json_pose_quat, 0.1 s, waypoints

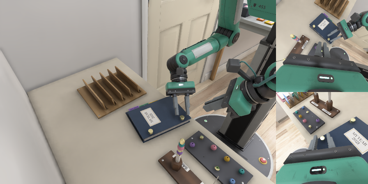R 411 -117 59, 50 65 -58, 79 -61 0, 32. L 453 -6 213, 16 -61 -78, -95 -31 5, 6. Base. Camera 851 152 617, -46 -58 -67, -77 64 -2
{"right": {"position": [0.411, -0.117, 0.059], "rotation": [0.202, -0.797, -0.392, -0.412], "gripper": 0.032}, "left": {"position": [0.453, -0.006, 0.213], "rotation": [0.214, 0.768, -0.545, 0.258], "gripper": 0.006}, "base": [0.000, 0.000, 0.000]}

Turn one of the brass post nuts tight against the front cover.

{"right": {"position": [0.406, -0.127, 0.088], "rotation": [0.202, -0.798, -0.392, -0.411], "gripper": 0.019}, "left": {"position": [0.443, -0.035, 0.176], "rotation": [0.161, 0.830, -0.498, 0.193], "gripper": 0.018}}
